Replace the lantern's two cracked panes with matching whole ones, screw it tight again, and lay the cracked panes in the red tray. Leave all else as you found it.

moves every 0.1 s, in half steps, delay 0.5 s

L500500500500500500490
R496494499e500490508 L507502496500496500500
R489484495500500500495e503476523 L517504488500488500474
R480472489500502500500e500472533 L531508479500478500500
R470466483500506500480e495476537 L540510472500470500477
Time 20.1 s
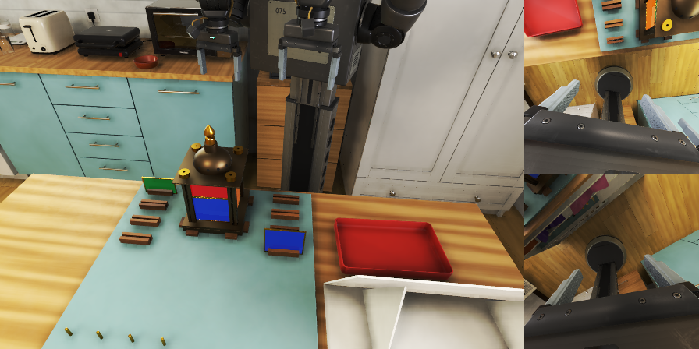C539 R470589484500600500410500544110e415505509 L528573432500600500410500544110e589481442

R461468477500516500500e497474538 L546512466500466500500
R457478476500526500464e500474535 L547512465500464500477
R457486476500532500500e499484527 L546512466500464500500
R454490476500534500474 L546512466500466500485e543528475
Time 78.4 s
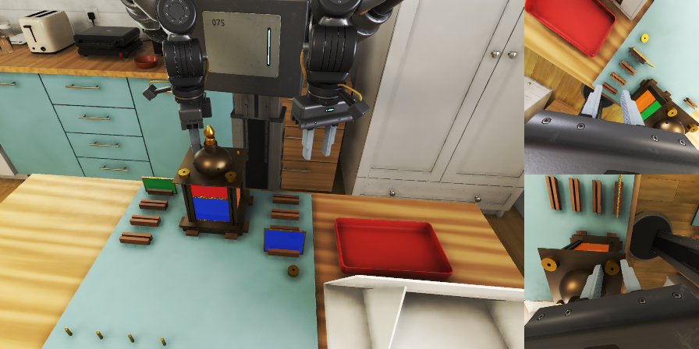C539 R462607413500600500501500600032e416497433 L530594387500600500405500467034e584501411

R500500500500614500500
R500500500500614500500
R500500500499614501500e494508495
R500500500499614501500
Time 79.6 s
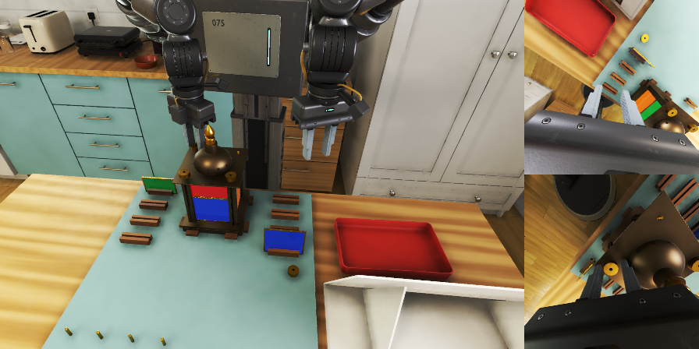C539 R462607413500600500553500416032e411504429 L530594387500600500405500467034e584501411

R500500500500612500500
R500500500500612500500e494510495
R500500500500606500500
R500500500500568500500
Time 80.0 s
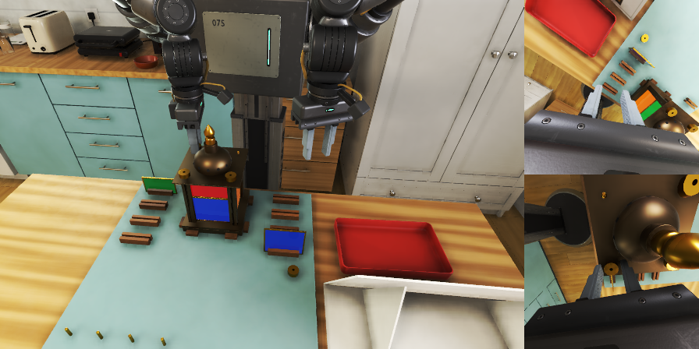C539 R461607413500600500484500401032e409506428 L530594387500600500405500467034e584501411

R500500500500528500500
hold
R499500501500500500483
hold
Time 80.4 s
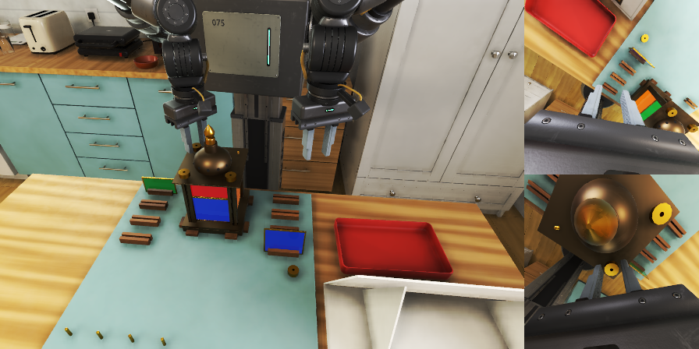C539 R461607413500600500419500442032e408508426 L530594387500600500405500467034e584500411

hold
hold
R500500500
hold
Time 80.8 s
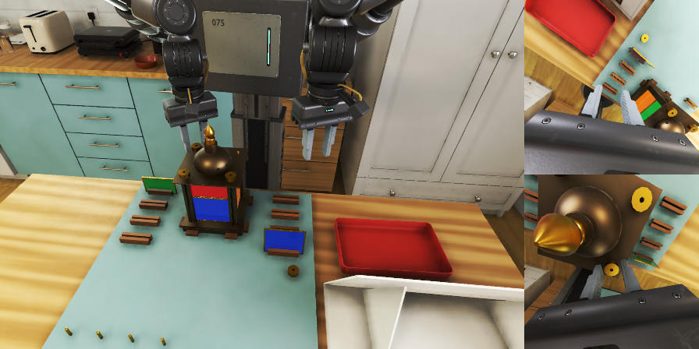C539 R461607413500600500412500452032e408509426 L530594387500600500405500467034e584501411

hold
R500500500500500500490
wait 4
R500500500500454500500e503492506
R500500500500408500500
R500500500500388500500
R500500500500388500500e506486505
R500500500500386500500
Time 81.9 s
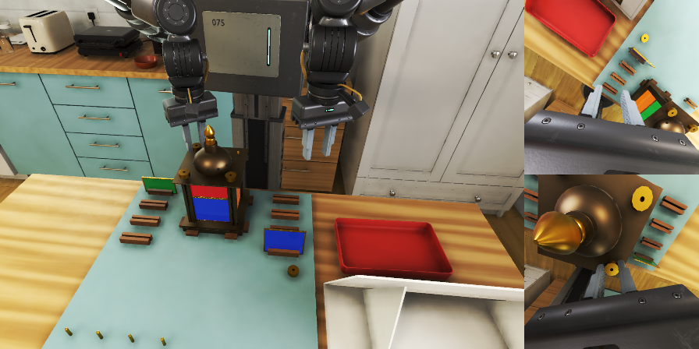C539 R461607413500600500412500452023e408509426 L530594387500600500405500467034e584500411

R499500499500384500500
R499500499500386500500e507486507
R499500499500388500500
R499500499500386500500
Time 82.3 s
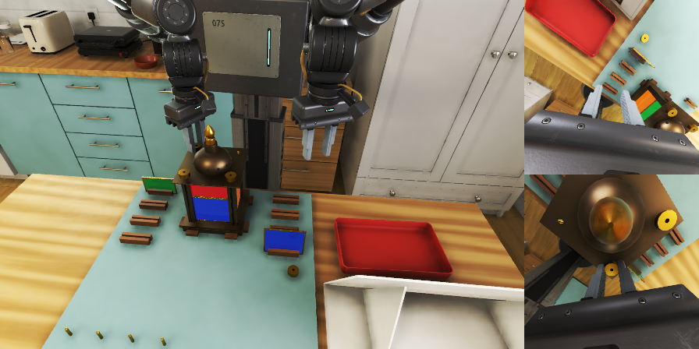C539 R462607413500600500456500410022e409507427 L530594388500600500405500467034e584501411

R499500499500386500500e509486508
R500500497500386500500
R500500497500386500500 L500500500
R500500497500388500500
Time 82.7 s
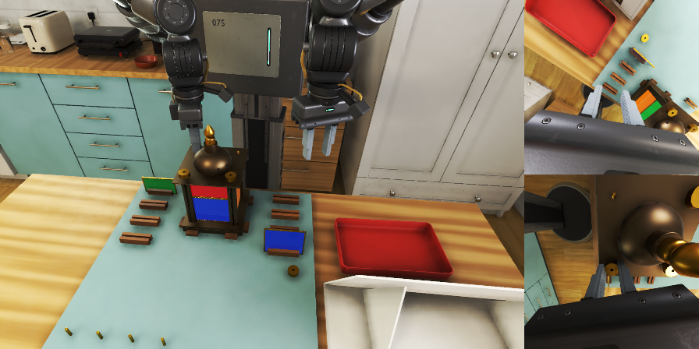C539 R462607413500600500536500407022e410504428 L530594388500600500405500467034e584500411

R500500497500388500500e512486508
R500500497500384500500
R500500497499384499500
R501500496499386499500e512486508
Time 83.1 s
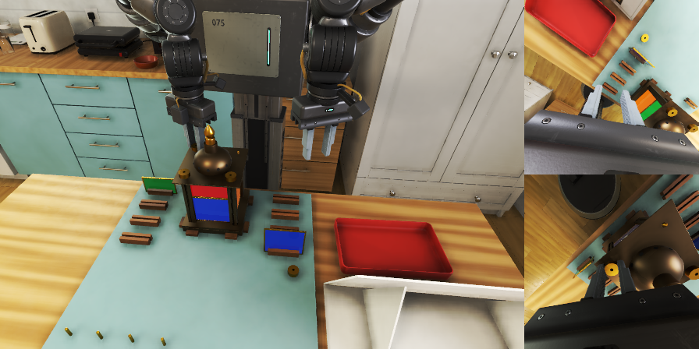C539 R461607413500600500593500464022e412502430 L530594388500600500405500467034e584501411

R503500497499386499500
R503500497499386499500
R503500497500386500500
R503500497500386500500e512488508
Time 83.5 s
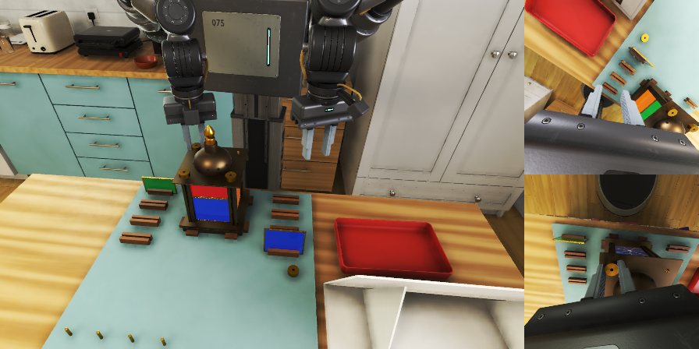C539 R461607413500600501590500543022e413500431 L530594388500600500405500467034e584501411

R501500499500386500500
R503500500500386500500
R503500500500386500500e512488508
R503500500501386499500
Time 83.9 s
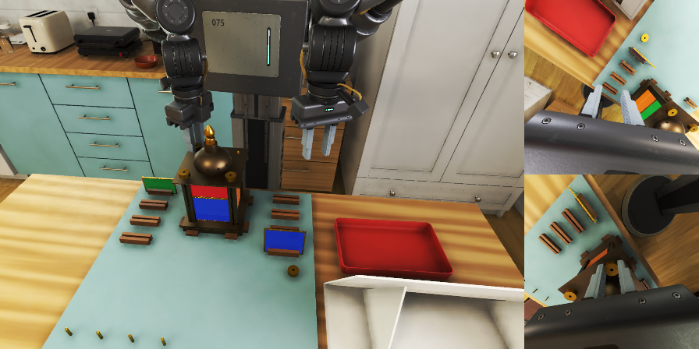C539 R461607413500600500530500595022e416497432 L530594388500600500405500467034e584501411

R503500500501386499500e513488510
R503500500500388500500
R501500501500392500514
R501500501500432500510
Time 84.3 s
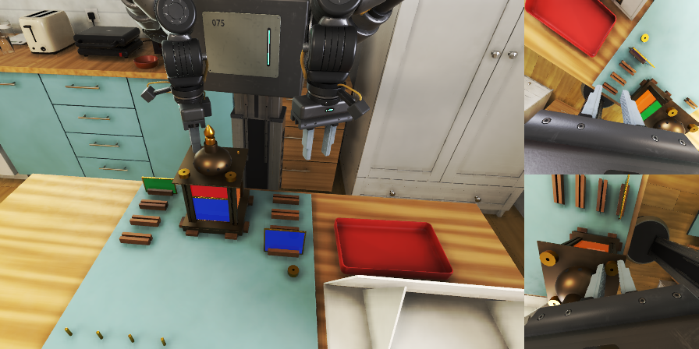C539 R461607413499600500442500582022e418495434 L530594387500600500405500467034e584501411

hold
R500500500500496500500
R500498500500508500500
R500498500500546500500
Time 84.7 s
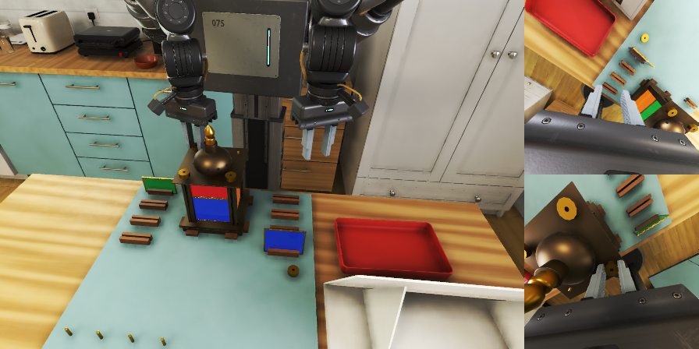C539 R461607413500600500403500524022e421493436 L530594388500600500405500467034e584501411

R500500500500588500500e491504495
R500500500500610500500
R500500500500614500500
R500500500500614500500e490510493
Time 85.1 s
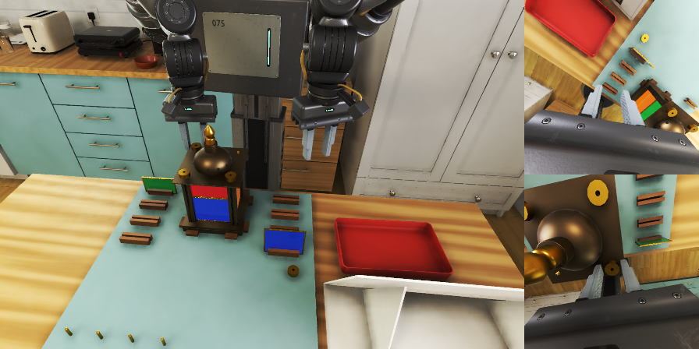C539 R462607413500600500400500503032e421493436 L530594388500600500405500467034e584501411

R499500501500612500500
R500500500500614500500
R500500500500614500500e490508493
R500500500500614500500
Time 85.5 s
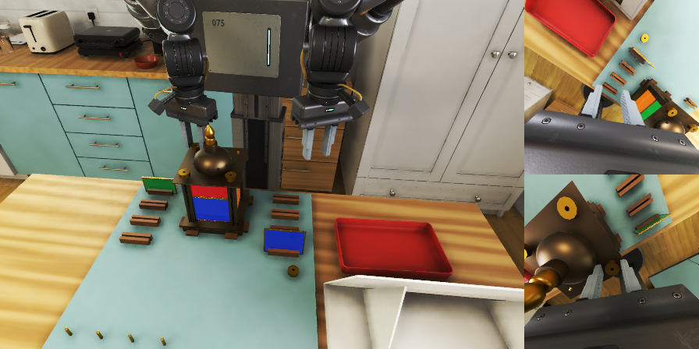C539 R462607413500600500421500561032e419495434 L530594388500600500405500467034e584501411

R499500501499614501500
R499500501500614500500e491510495
R500500500500614500500
R500500500500614500500
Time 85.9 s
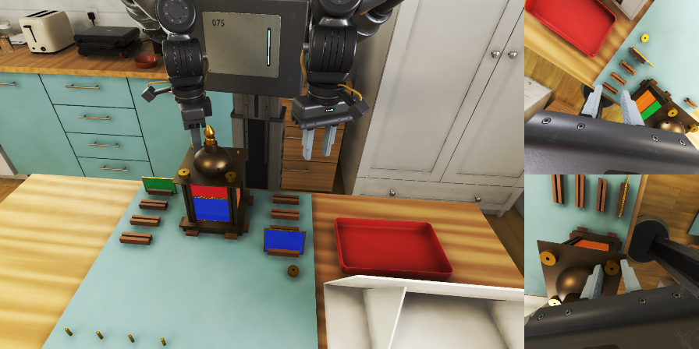C539 R462607413500600500490500600032e416497433 L530594388500600500405500467034e584501411

R500500500500614500500e491510495
R500500500500614500500
R499500501499612501500
R501500501500612500500e494510495
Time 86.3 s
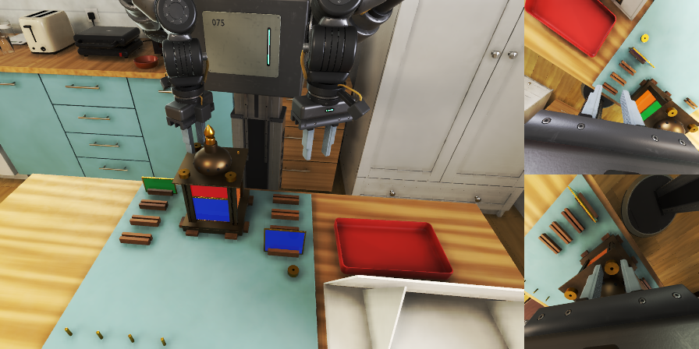C539 R461607413500600500574500567032e414499432 L530594388500600500405500467034e584501411

R500500500500612500500
R500500500500614500500
R500500500500614500500
R500500500500614500500e494510495
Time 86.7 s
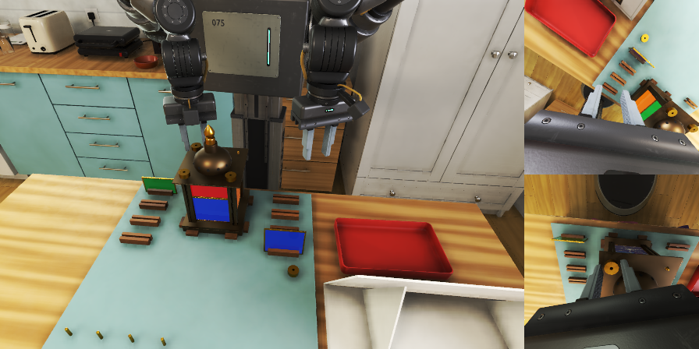C539 R461607413500600500600500502032e412501430 L530594388500600500405500467034e584501411

R500500500500614500500
R501500501500614500500e496508496
R499500501500612500500
R500500500500612500500
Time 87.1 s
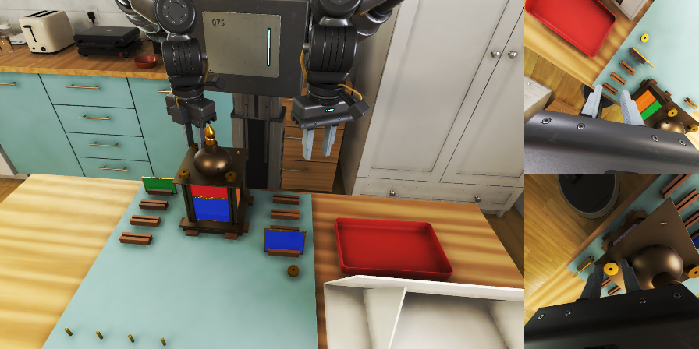C539 R461607413500600500570500428032e410504429 L530594388500600500405500467034e584501411

R500500500500614500500e497510494
R500500500500614500500
R499500501500606500500
R499500501500568500500
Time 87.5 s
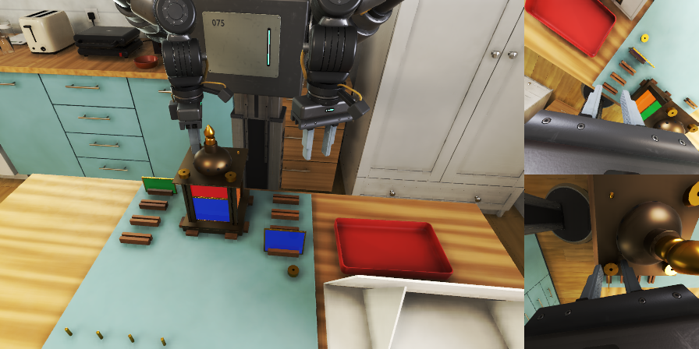C539 R462607413500600500494500400032e409506428 L530594388500600500405500467034e584501411

hold
R500500500501504499500
R500500500501500499483
hold
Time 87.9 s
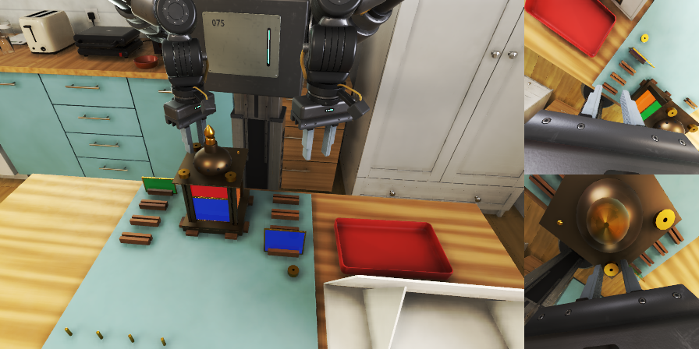C539 R461607413500600500423500436032e408509426 L530594388500600500405500467034e584501411

hold
R500500500
hold
hold
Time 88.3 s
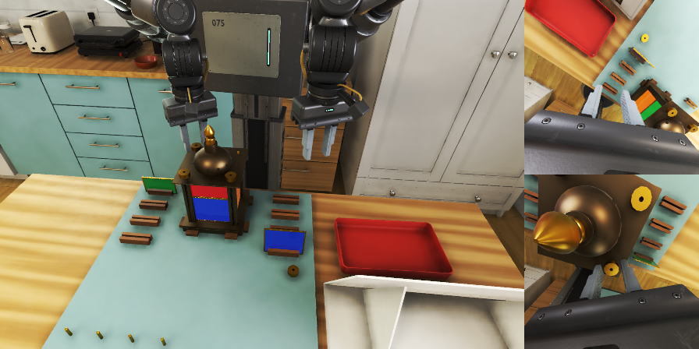C539 R461607413500600500412500453032e407509426 L530594388500600500405500467034e584501411

R500500500499454501500e509488505
R500500500499408501500
R500500500500388500500
R500500500500388500500e510486507
R500500500500386500500
R499500499500386500500
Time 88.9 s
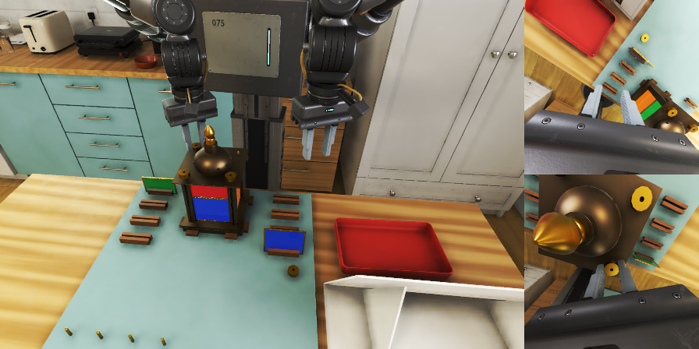C539 R461607413500600500413500450024e408509426 L530594388500600500405500467034e584501411

R499500499499386501500e509486505
R499500499499386501500
R499500499500388500500
R499500499500386500500e509486508
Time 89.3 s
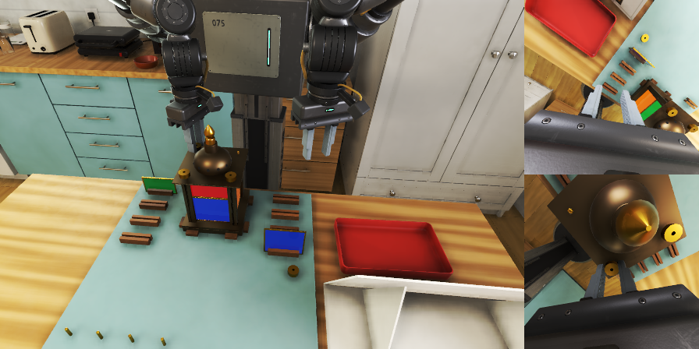C539 R462607413500600500485500401024e409506428 L530594388500600500405500467034e584501411

R500500497500386500500
R500500497500388500500
R500500497500388500500e509488508
R500500497500386500500
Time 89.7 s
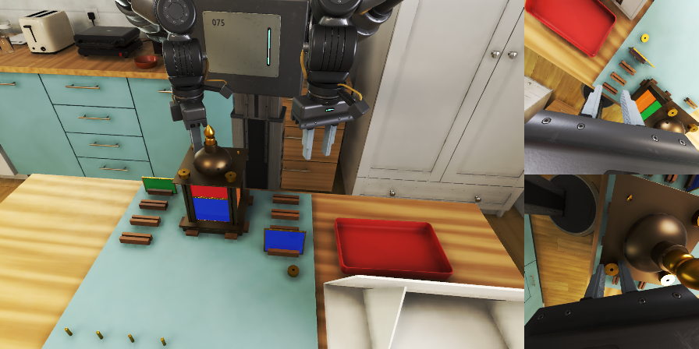C539 R462607413500600500554500416024e410504429 L530594388500600500405500467034e584501411

R500500497499386499500
R500500497499386499500e510486507
R501500499499386499500
R501500499500386500500
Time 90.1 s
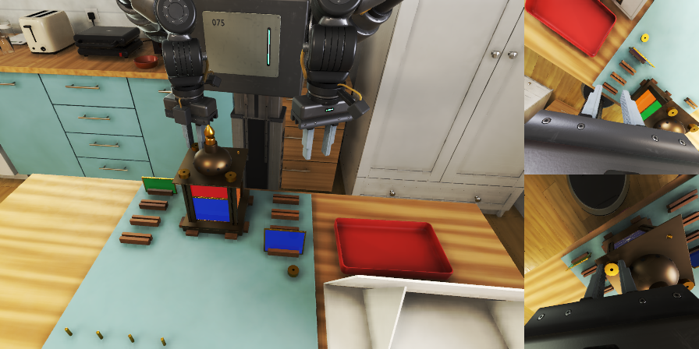C539 R461607413500600501598500482024e412501430 L530594388500600500405500467034e584501411

R501500499500386500500e512490508
R501500499500386500500
R501500499500386500500
R501500499500386500500e512488508
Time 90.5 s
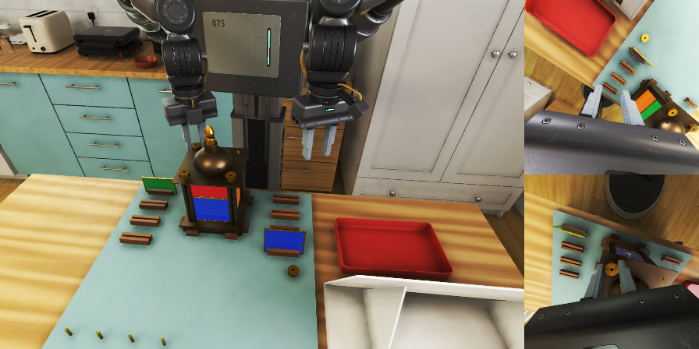C539 R461607413500600500580500560023e414499432 L530594388500600500405500467034e584500411

R501500499500388500500
R503500500500386500500
R503500500501386499500e510488507
R503500500501386499500
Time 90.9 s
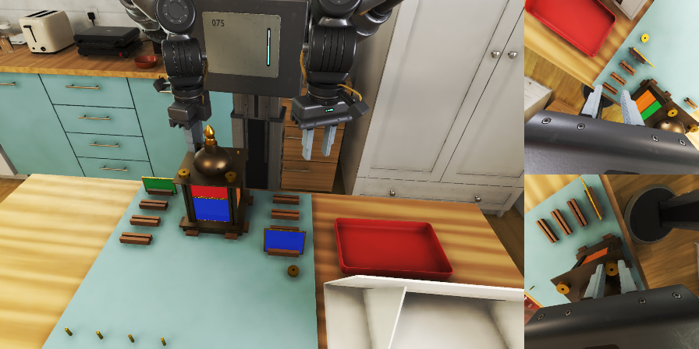C539 R461607413499600500510500599023e416497433 L530594388500600500405500467034e584501411

R503500500500386500500
R501500501500394500515
R501500501500432500508e509492505
R501500501500472500500
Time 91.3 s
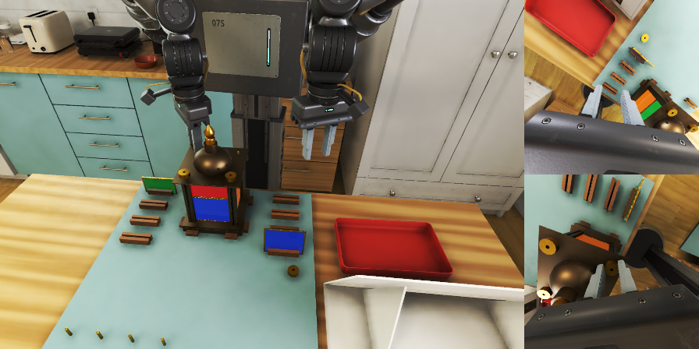C539 R461607413499600500434500576023e419494435 L530594388500600500405500467034e584501411

hold
hold
hold
R499500499500508500500
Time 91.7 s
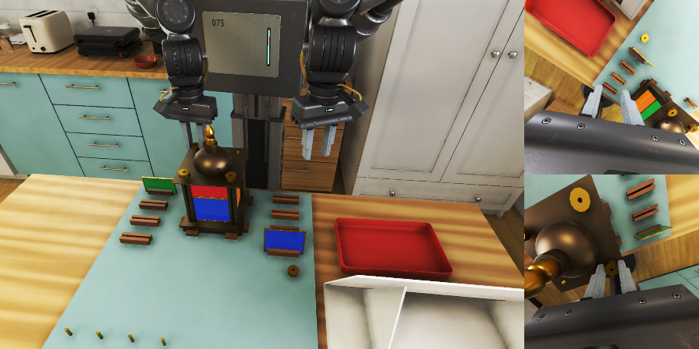C539 R461607413500600500400500505029e421493436 L530594387500600500405500467034e584501411

R499500499500544500500
R500500500500582500500
R500498500500602500500e490508496
R500498500500604500500
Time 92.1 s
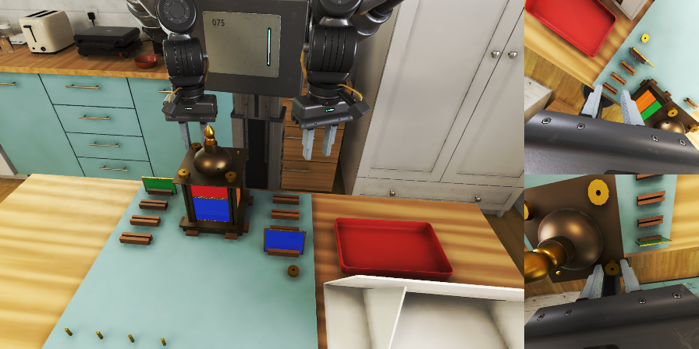C539 R462607413500600500400500503031e421493436 L530594388500600500405500467034e584501411

R500500500500606500500
R499500501500604500500e490508493
R500500500500604500500
R500500500500604500500
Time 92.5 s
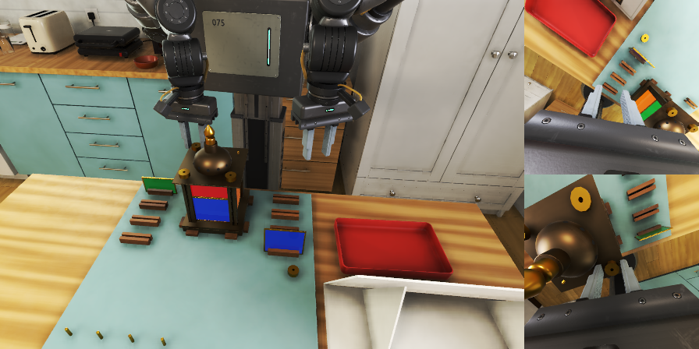C539 R461607413500600500413500549031e419494435 L530594388500600500405500467034e584501411

R501500501500604500500e491508495
R499500501500606500500
R499500501499606501500
R500500500499604501500e494508495
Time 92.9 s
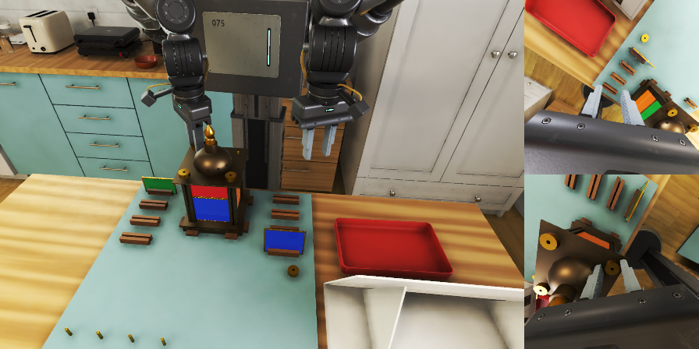C539 R461606413500600500471500596031e417496434 L530594388500600500405500467034e584501411

R501500501500606500500
R500500500500606500500e491508495
R500500500500606500500
R500500500500604500500
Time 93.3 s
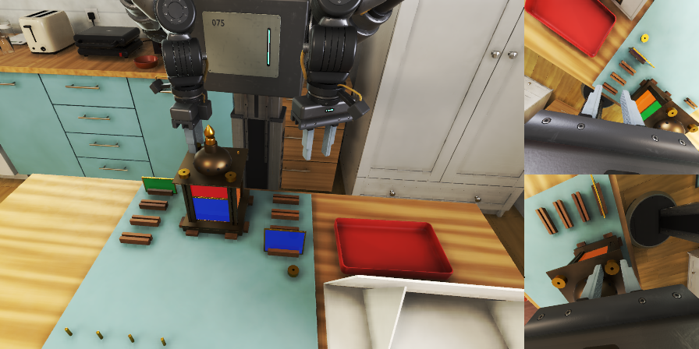C539 R461607413500600500545500589031e415498432 L530594388500600500405500467034e584501411

R499500501500604500500e493508496
R500500500500604500500
R500500500500604500500
R500500500500606500500e494510495
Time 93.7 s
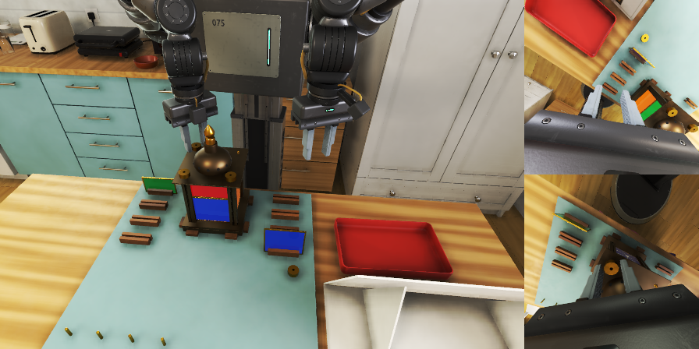C539 R462606413500600500594500533031e413500431 L530594388500600500405500467034e584501411

R500500500500606500500
R500500500500600500500
R500500500500564500500
hold
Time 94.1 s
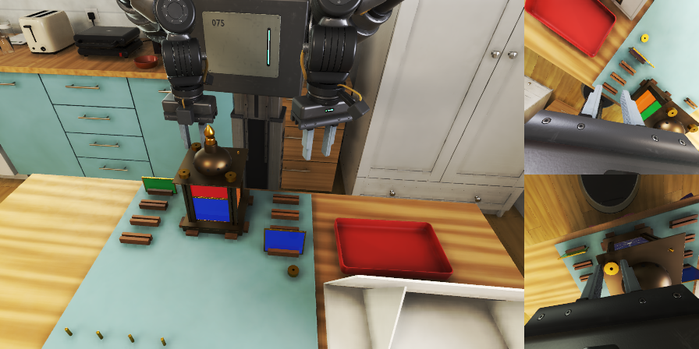C539 R461607413500600500592500460031e411502430 L530594388500600500405500467034e584501411

hold
R500500503500500500483
hold
hold
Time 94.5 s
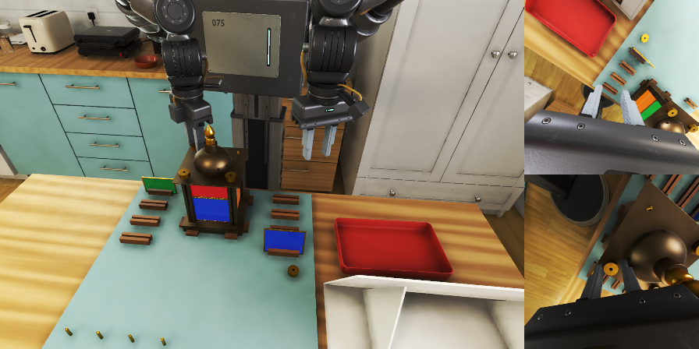C539 R461607413500600500551500414031e410504429 L530594388500600500405500467034e584501411

R500500500
hold
hold
hold
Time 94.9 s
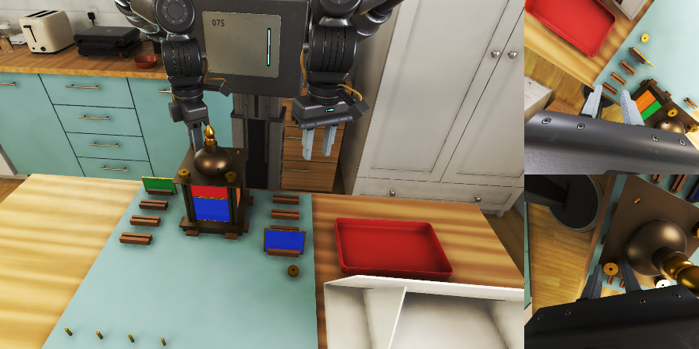C539 R461607413500600500547500412031e410504429 L530594388500600500405500467034e584501411

hold
R500500500500456500500e509490505
R501500499500414500500
R501500499500394500500
R501498499500394500500
R501498499500394500500e510486507
R501498499500392500500
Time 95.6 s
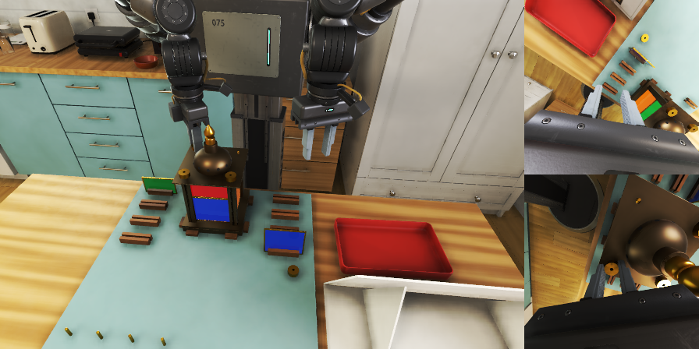C539 R461607413500600500549500413024e410504429 L530594388500600500405500467034e584501411

R501498499500392500500
R501498499500392500500e510486510
R501498499500394500500
R501498499499392499500
